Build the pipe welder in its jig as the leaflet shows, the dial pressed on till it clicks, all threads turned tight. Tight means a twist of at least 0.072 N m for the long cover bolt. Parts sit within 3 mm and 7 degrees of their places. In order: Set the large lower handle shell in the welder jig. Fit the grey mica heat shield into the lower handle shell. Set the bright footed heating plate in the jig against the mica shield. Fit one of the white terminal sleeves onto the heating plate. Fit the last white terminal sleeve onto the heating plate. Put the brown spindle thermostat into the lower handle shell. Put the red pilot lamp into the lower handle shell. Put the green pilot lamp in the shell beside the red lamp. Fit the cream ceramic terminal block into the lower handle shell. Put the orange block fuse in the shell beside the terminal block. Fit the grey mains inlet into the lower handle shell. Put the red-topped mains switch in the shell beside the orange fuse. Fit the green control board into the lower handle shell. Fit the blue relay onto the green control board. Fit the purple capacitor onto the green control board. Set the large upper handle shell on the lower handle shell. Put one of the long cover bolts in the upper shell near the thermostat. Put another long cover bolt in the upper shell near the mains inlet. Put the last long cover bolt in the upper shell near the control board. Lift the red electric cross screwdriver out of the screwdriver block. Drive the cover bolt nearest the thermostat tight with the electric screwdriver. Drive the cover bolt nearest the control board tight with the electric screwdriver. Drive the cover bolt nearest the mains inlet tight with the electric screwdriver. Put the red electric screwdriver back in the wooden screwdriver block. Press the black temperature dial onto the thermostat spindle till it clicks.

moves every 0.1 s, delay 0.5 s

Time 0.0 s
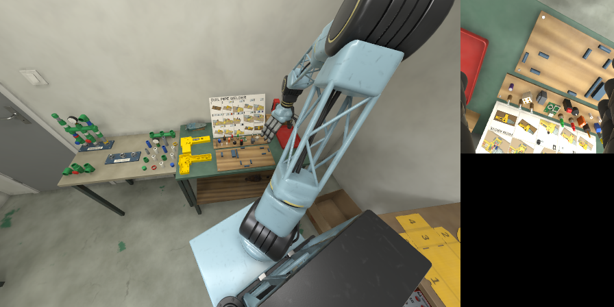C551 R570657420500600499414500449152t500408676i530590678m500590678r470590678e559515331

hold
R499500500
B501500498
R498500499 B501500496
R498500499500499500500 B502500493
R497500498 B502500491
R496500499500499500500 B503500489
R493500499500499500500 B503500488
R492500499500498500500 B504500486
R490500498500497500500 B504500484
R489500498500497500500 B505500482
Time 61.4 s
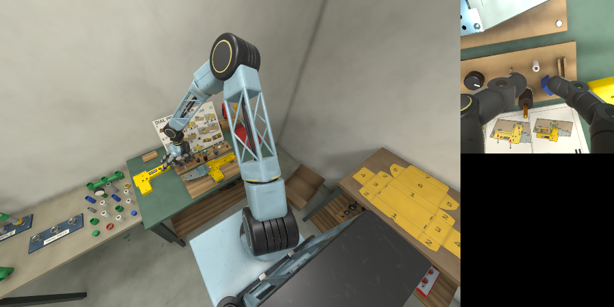C551 R425702397494600498407493464022t500476676i530624657m500521678r470624657e502547375

R500500500t500500501i500501499m500501500r500500499
Rt500500501m500501501r500502498
Rt500503501m500499502
Rt500505500r500502499
Rt500506500m500495500
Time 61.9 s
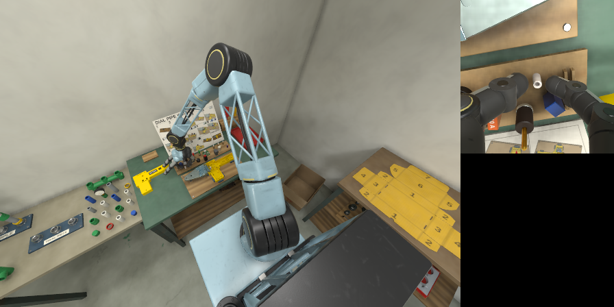C551 R425713397493600497407493465019t500478675i530623658m500520678r470624657e498553379

Rt500505500m500494500
Rt500505500m500494500
Rt500501499m500498499
Rt500504498i500503497m500494497r500497502
Rt500505498i500499501m500492496r500493506
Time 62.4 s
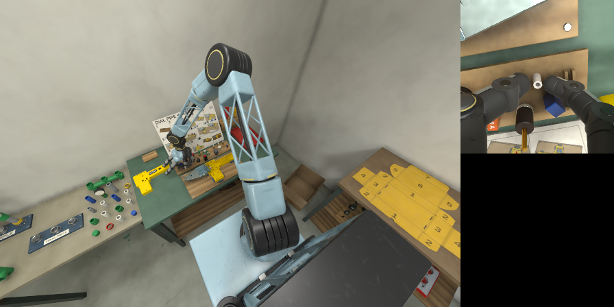C551 R425713398493600498407493464013t500481676i530619662m500517678r470625656e498552379

Rt500506498i500496503r500493506
Ri500496503r500492506
Ri500496503r500492506
Ri500499501m500492497r500492506
R500498500r500492505
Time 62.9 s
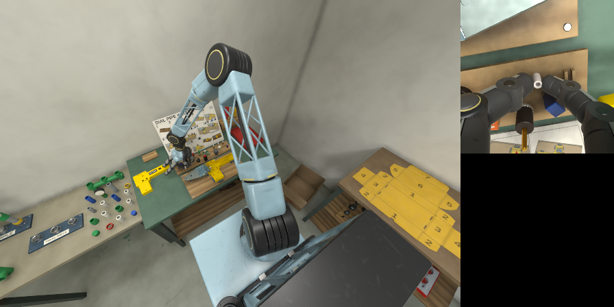C551 R425713398493600498407493464006t500484676i530619662m500514678r470624658e498552379

R501489500500499500500
R503479500500498500500i500499500r500495503e514490496
R509475500500492500500i500499500r500494503
R517478500500484500500
R527483500500473500500i500495503
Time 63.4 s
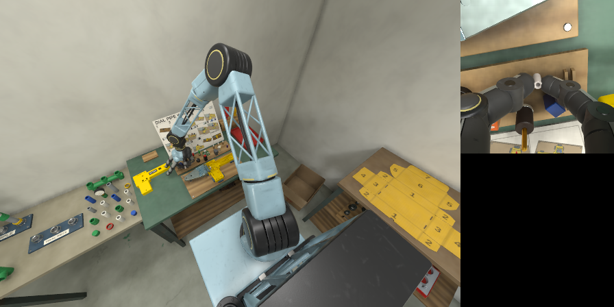C551 R425713398493600498407493464005t500485676i530611669m500513678r470613667e498552379

R536486500500465500500i500493504r500497501
R540487501500461500500
R541487501499459500500i500495503
R541487500499459499500i500496502e552504504
R542487500500459499500e550503501
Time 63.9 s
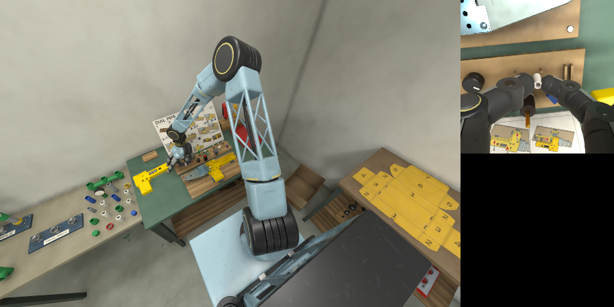C551 R428704397494600497412493454005t500485676i530610668m500513678r470602672e506548377

R540488499500461500500
R535491499499466500500
R525502499499475499500
R515513499500484499500
R507521499500492499500
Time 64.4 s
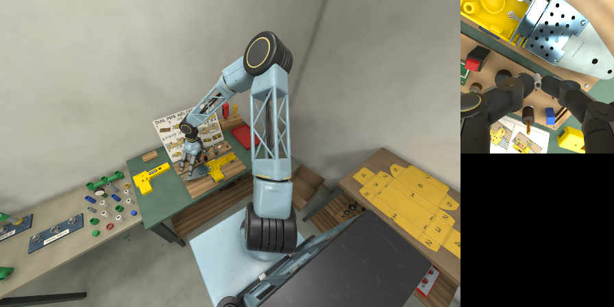C551 R448696397497600494461493408005t500485676i530602673m500513678r470599674e531547379

R502522500
R500515501
hold
hold
hold
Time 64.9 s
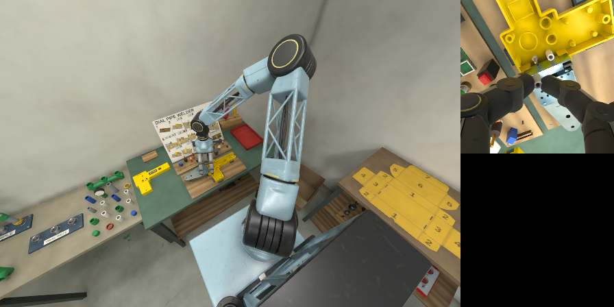C551 R463695397500600493513493401005t500485676i530600674m500513678r470599674e547549379

R500503500
R499506499
R499507499
R500506500
R501504500
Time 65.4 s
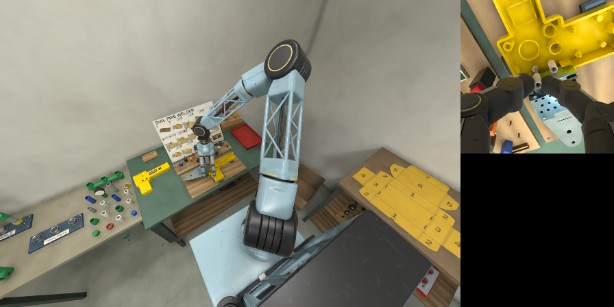C551 R464701397501600492515492401005t500485676i530600674m500513678r470599674e545553382

hold
Rt500504498i500501499m500493497r500502500
Rt500505498
Rt500504499m500494498r500501500
R499500500t500502500i500500501m500498500r500498500
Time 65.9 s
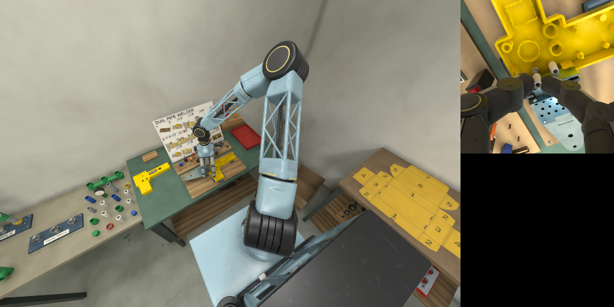C551 R464704397501600492515492401005t500485676i530600674m500513678r470599674e544554383

Rt500499500i500499501m500501500
hold
Rm500501500
Rt500499499m500502500
Rt500497499m500504500
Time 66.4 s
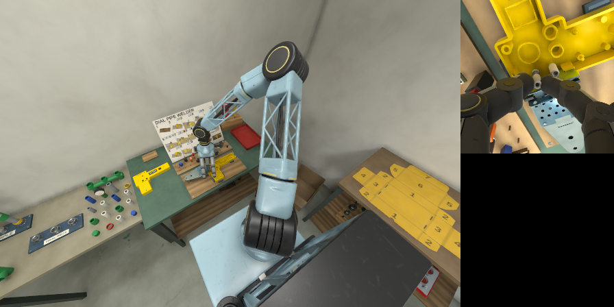C551 R464704397501600492515492401005t500484676i530601673m500513678r470601673e544554383

Rm500505500
Rt500498500m500505501
Rm500506501
Rm500506502
Rm500506502
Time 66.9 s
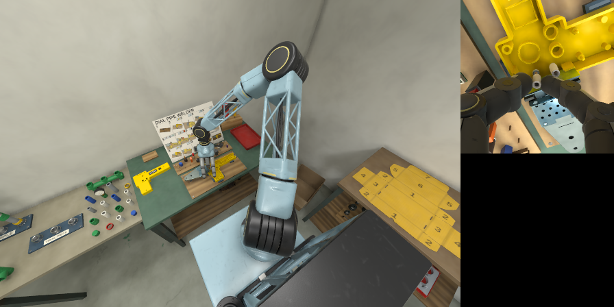C551 R464704397501600492515492401008t500482676i530600674m500513677r470599673e544554383

Rm500506502
Rm500507502
Rm500507503
R500499499
R499491499m500507503
R498483499t500498500i500505497m500509502r500505498e507492493
R492479502t500494500i500515491m500511501r500515492e504493494
R484482506t500491500i500516490m500507499r500518489
R471489511t500490500i500516489m500505499r500516489
R460495514499500500500i500511491m500502499r500511491
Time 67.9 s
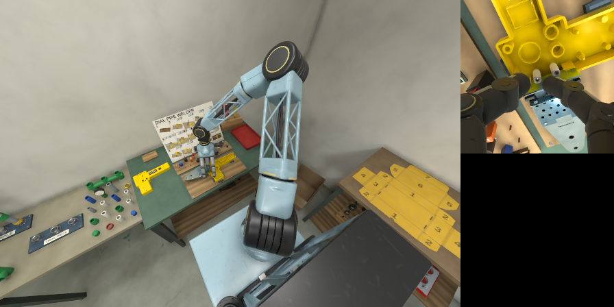C551 R464704397501600492515492401013t500480676i530600674m500517677r470599673e544554383

R454499516i500508493r500507494
R451500517499500500500i500505496
R451500517r500503498
R452500517499500500500i500501499e467522514
R458500515e471521512
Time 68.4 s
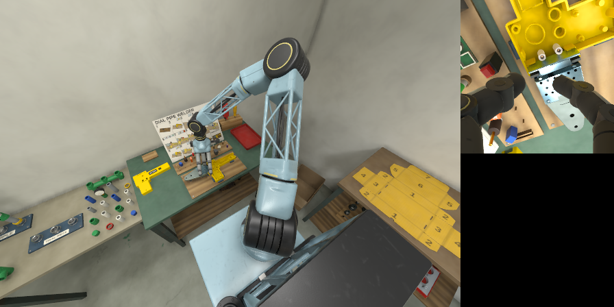C551 R457695399501600493515492401032t500473676i530616664m500528679r470617663e543552382

R466500512e476516508
R479502507
R490504503i500503497
R497504501i500503497
hold
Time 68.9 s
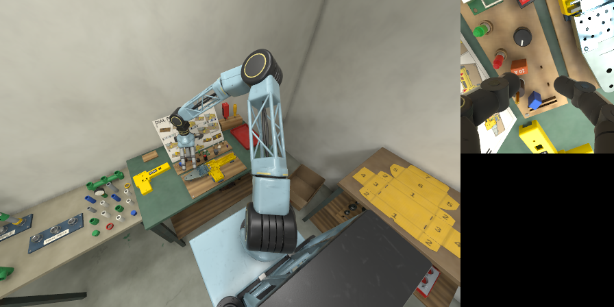C551 R433695408501599490515490402037t500469676i530625657m500529678r470625656e526562390

Ri500503497
Ri500503497
Ri500503497
Ri500503497
R500505500i500507494m500499500
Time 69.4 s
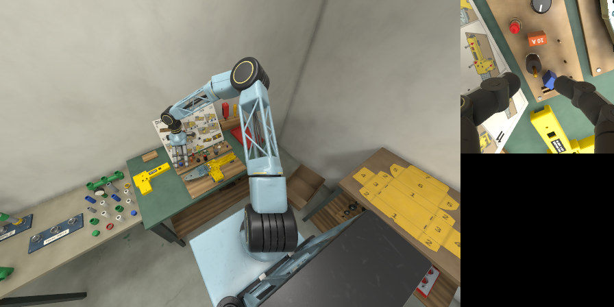C551 R423697411501599490515490402038t500469676i530620661m500529678r470625657e518568392

R500513500t500503499i500507494m500494498r500499501
R500521500t500501500i500507494m500498500r500499500
R500523500500500499500t500501500m500498500
R500521500t500505499i500501499m500494498r500498501
R500518500t500499500i500502498m500500501r500503497
R500512500t500503499i500500499m500495499r500504496
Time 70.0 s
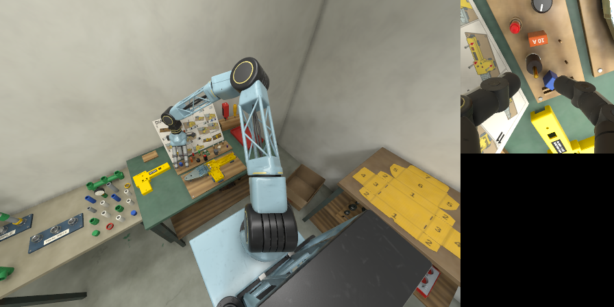C551 R423698411501599490515490402037t500469676i530619662m500529678r470625657e518568393

R500506500t500500501i500503497m500503501r500505496
Ri500504496r500505496
Ri500505496
Rt500502500m500497500r500504496
Rt500505500
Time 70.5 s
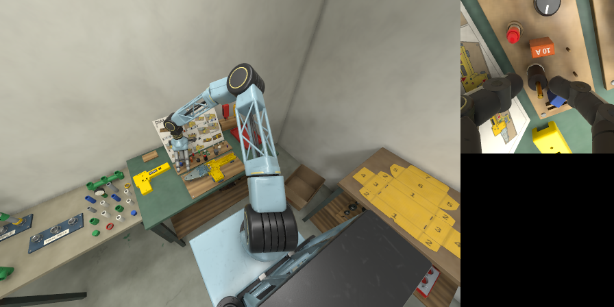C551 R423708411502599490515489402030t500471675i530622659m500524678r470619662e515574395

Rt500505500m500496500r500502498
Rt500505500m500496500
Rt500505500m500496500
Rt500505500m500496500
Rt500502499i500499501m500497499
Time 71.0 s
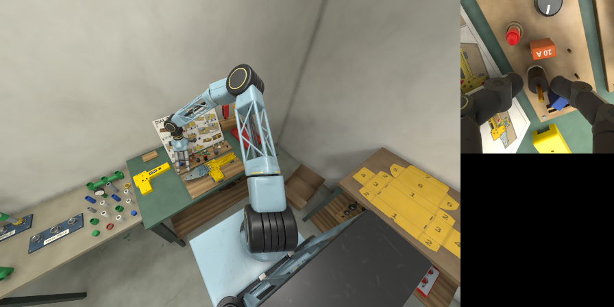C551 R423709412502599490515490402029t500472676i530624658m500524678r470623659e514575395

Rt500505498i500496503m500492497r500499500
Rt500508496i500493506m500486494r500495504
Ri500493506m500486495r500492506
Rt500509497i500492506m500486495r500494505
Ri500492506r500496503
Ri500492506r500498501
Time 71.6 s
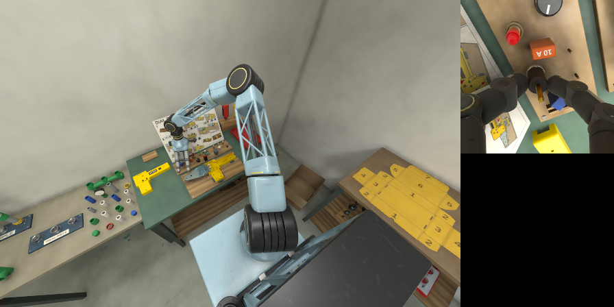C551 R423709412502599490515490402020t500478676i530625657m500521678r470622660e514575395

Ri500492505
Ri500492505
R500494500i500494504r500496503
R500484500i500493504r500494503e507494498
R501473499i500495503r500496502e509487495
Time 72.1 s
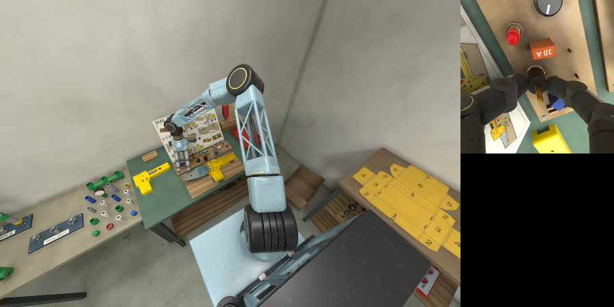C551 R423709412502599490515490402018t500478675i530613666m500519677r470610669e514575395

R503468499500502500500i500498501r500501499
R507471498500508500500i500498501
R513480496499516500500
R522490496499525500500
R529496495500533500500
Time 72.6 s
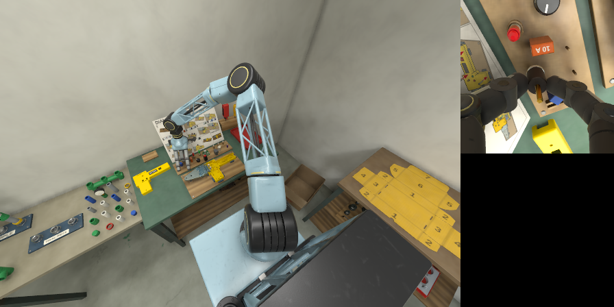C551 R423705412502599490515490402018t500478676i530602673m500519677r470604673e515573395

R533497492500537500500
R534497492500538500500e518471481
R535498493500539500500e515472480
R534498492500539499500
R534498491499539499500
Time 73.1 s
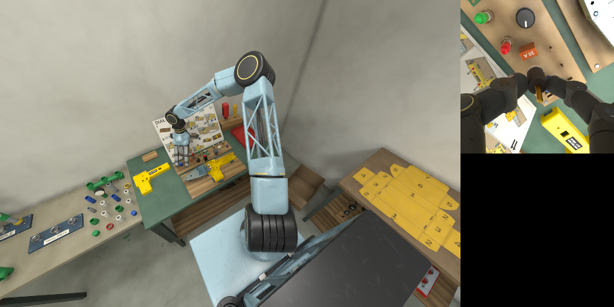C551 R430695410499599490488490401018t500478676i530600675m500519677r470603674e521563389

R534497491499538500500
R535498492499538500500
R535498491500538499500
R532499491499537499500
R529499492499533499500
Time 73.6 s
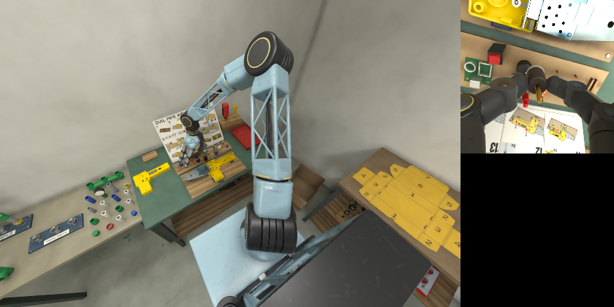C551 R447694406494600493427491432018t500478676i530600675m500519677r470603674e528547379

R524504494499526499500
R515513495500517499500
R507520498500509499500
R503523499
R501517500500501500500
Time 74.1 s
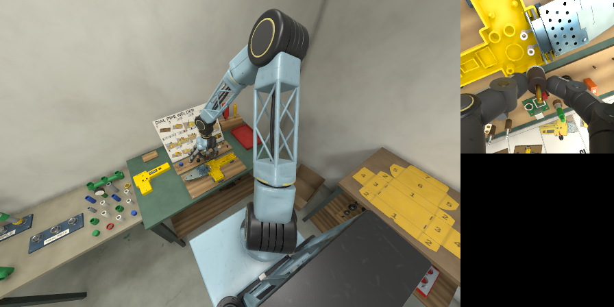C551 R464693402491600498401491493018t500478676i530600675m500519677r470603674e529533366

R500509500
hold
hold
hold
R501502500
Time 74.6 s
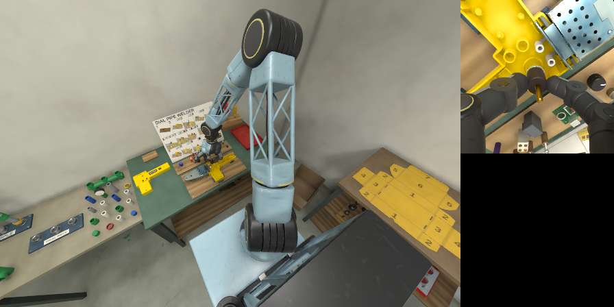C551 R470701400492600499402492516018t500478676i530600675m500519677r470603674e525532365

R501506500
R501508500
R500508500
R500506499
R500505499
R500505500
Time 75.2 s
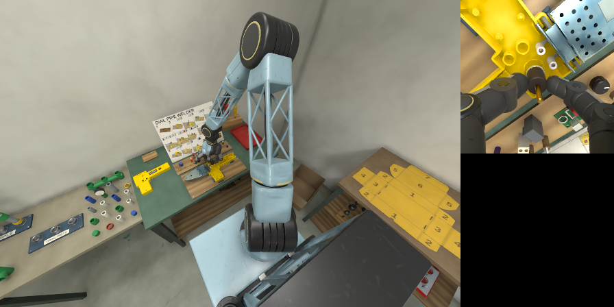C551 R470703400491600500402492516018t500478676i530600675m500519677r470603674e523534366

R500506500
R500505500
hold
hold
R500499500
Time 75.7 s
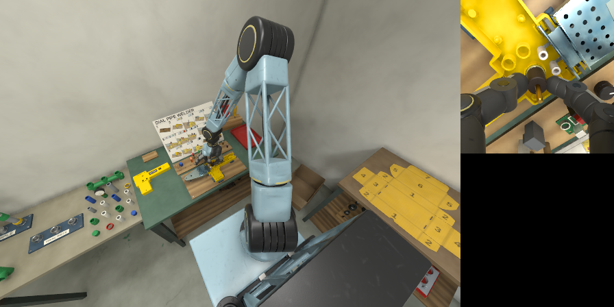C551 R470707400491600500402492516018t500478676i530600675m500519677r470603674e522536368

Rt500507498i500499500m500490497r500504498
Rt500502499m500496499r500502499
Rt500499500i500501500m500501500r500499500
Ri500501500r500498501
R500500500t500499500m500501500
Rt500499500r500497502
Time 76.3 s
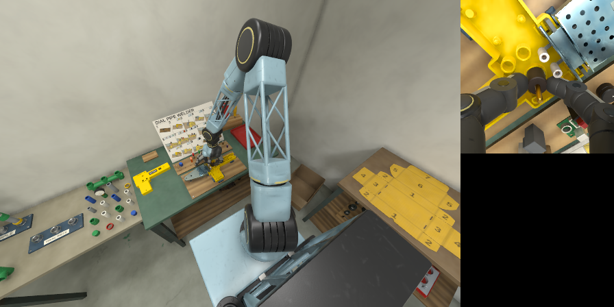C551 R470708400491600500402492516018t500478676i530600675m500519677r470603674e521537369

Rt500497500i500503498m500501500r500501500
Rr500502499
Rr500504498
Ri500511493m500501500r500509494
Ri500515490m500501500r500511492
Ri500515489m500501500r500517488
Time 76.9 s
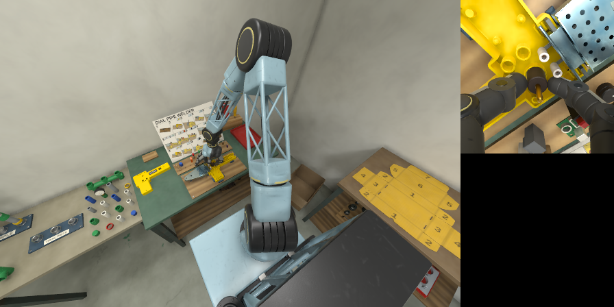C551 R470708400491600500402492516022t500476676i530600675m500522678r470602674e521537369

Ri500513490m500501500
R500498500r500510492
R500490500e509495495
R500479500r500505496
R500467500i500501499
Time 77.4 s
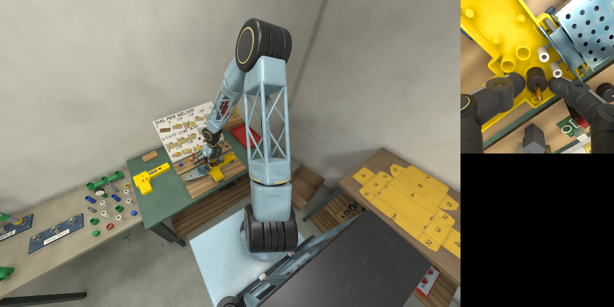C551 R470708400491600500402492516026t500474676i530613666m500523678r470609670e521537369

R499462500i500501499
R493468504501498500500i500501499r500505496
R485480509503496501500i500501499
R472493515505493501500
R463500519507491501500
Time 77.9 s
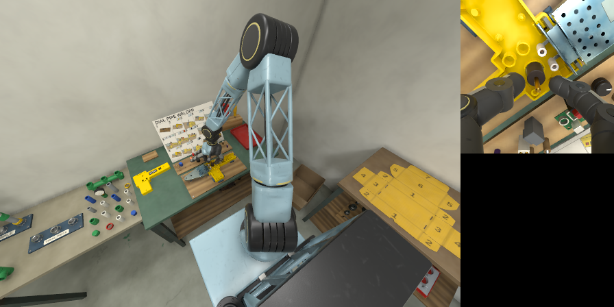C551 R470702400492600500402492516026t500474676i530623658m500524678r470619662e523534367

R457504523508489501500
R455506524509488502500
R456506525509488502500
R459506523508489503500
R468510518507491502500
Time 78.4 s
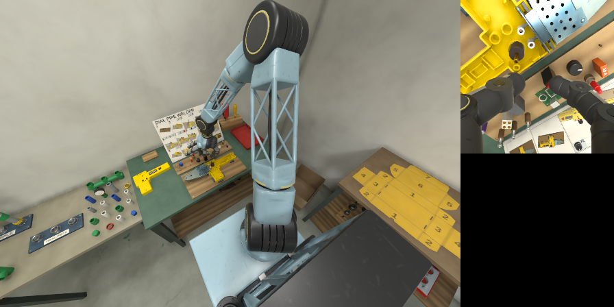C551 R462691405490599504401490508026t500474676i530624657m500524678r470624657e525528360

R479514512505494502500
R489518505503497501500
R496518502
R500513501
hold
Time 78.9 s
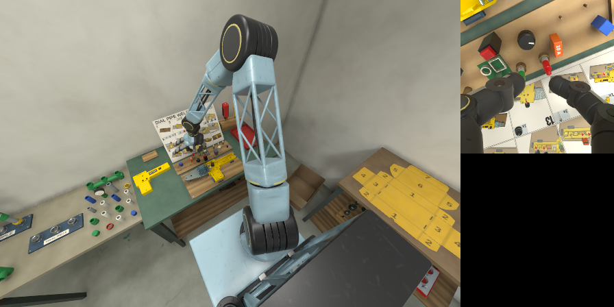C551 R441694417485598515402487487026t500474676i530624657m500524678r470625657e511534366

hold
hold
R500506499500499501500t500502500m500499500
R500511498t500501500m500498500
R500514499t500504499i500496503m500494498r500497503
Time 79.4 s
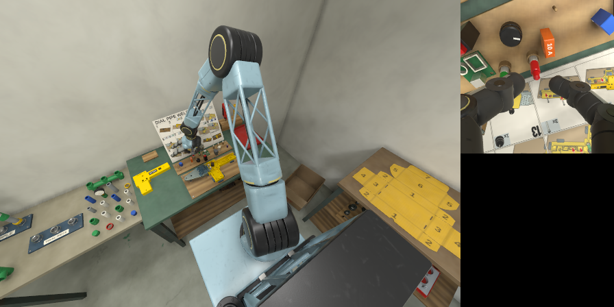C551 R436702419484597518402487482026t500474676i530624657m500524678r470625657e503540369

R499513500t500502500i500501500m500498500r500500499
R500508500t500502499i500501500m500498499r500499501
Rt500500501i500503498m500501501r500501499
Rt500501500i500499500m500499500r500502498
Rt500503499i500496504m500495499r500499501
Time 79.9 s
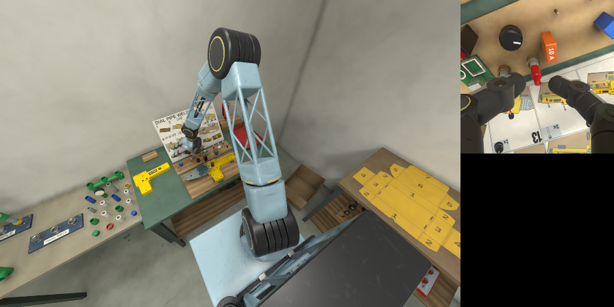C551 R436704419483597518403486481024t500475676i530624657m500522678r470625657e502541370

Rt500502500i500500499m500499501r500502498
Rt500504500i500503497m500497501
Rm500498501
Rt500504500m500495500r500503497
Rt500504500m500495500
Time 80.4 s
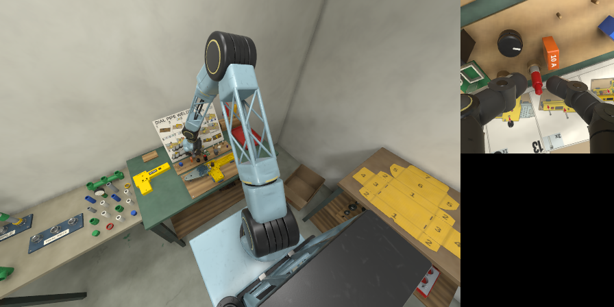C551 R436707419483597518403486481020t500477676i530623659m500520677r470622659e499543371

Rt500504500m500495500
Rt500501500m500498499
Rt500503499i500497503m500494497r500501499
Rt500504498i500493506m500491496r500496503
Ri500493506r500493505
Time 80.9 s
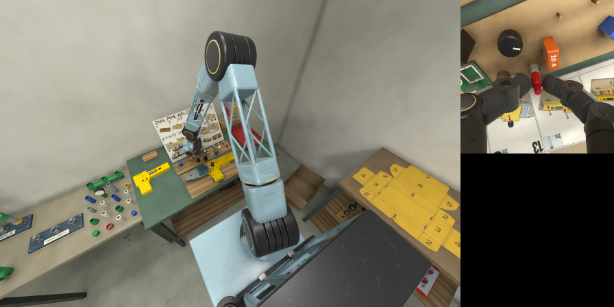C551 R436707419483597518403486481011t500481675i530624657m500515678r470621660e499543371

Rt500506498i500492506m500491497r500493505
Ri500492506r500496503
Ri500492506r500499501
Ri500492505
R500498500t500505498i500492505e504500502
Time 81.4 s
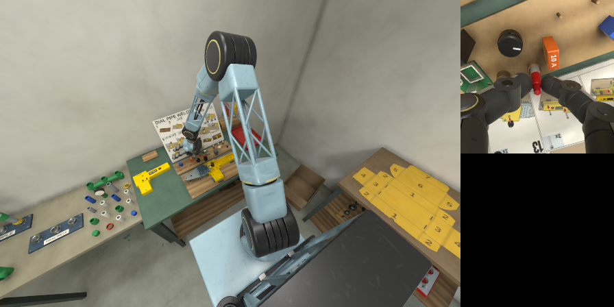C551 R436707419483597518403486481008t500482676i530620661m500514678r470616664e499543371

R500488500i500492505
R501478500i500492505r500499500
R506471496500497500500
R512473491500492500500
R524479484500485499500i500499500r500495503
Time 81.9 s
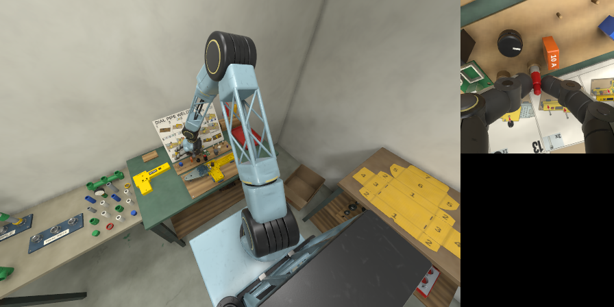C551 R436707419483597518403486481007t500483676i530608669m500514678r470608670e499543371

R534487476500479499500r500493504e541485491
R540491472500475499500e540485487
R542492469500473500500i500497501e541486486
R542492469500473500500r500497501e545488486
R543492470501473500500i500496501e546489486
